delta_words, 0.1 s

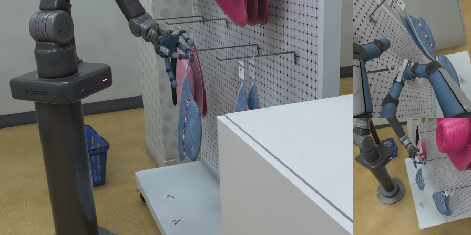R 4 403 1802, 60 38 -70, -32 92 23, 150, tips 0 -57 147, -8 -1 132, 0 113 129, -19 1 151. Camera 1298, -2 32 95, 100 7 0

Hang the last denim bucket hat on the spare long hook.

R left 10 up 8 near 3 tipaway 0t500500500i499500499m500501499r505500498
